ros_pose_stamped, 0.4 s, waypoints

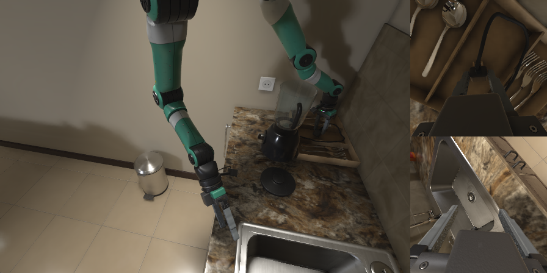R 261 -284 309, 64 -21 -74, -70 26 -67, 80. L 296 473 243, 11 6 -99, 93 -36 8, 36. Base. Camera 382 -511 922, -50 54 -68, 74 67 -1
right_pose: {position: {x: 0.2615, y: -0.2835, z: 0.3094}, orientation: {x: -0.536, y: 0.764, z: -0.287, w: 0.214}}
right_gripper: {position: 0.0800}
left_pose: {position: {x: 0.2963, y: 0.4733, z: 0.2432}, orientation: {x: 0.822, y: 0.566, z: 0.062, w: 0.005}}
left_gripper: {position: 0.0357}
base: {forward: 0.0000, left: 0.0000, turn_left: 0.000}

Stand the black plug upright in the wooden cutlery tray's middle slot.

left_pose: {position: {x: 0.2922, y: 0.4822, z: 0.2436}, orientation: {x: 0.906, y: 0.417, z: 0.079, w: -0.006}}
left_gripper: {position: 0.0337}
base: {forward: 0.0001, left: 0.0000, turn_left: 0.000}
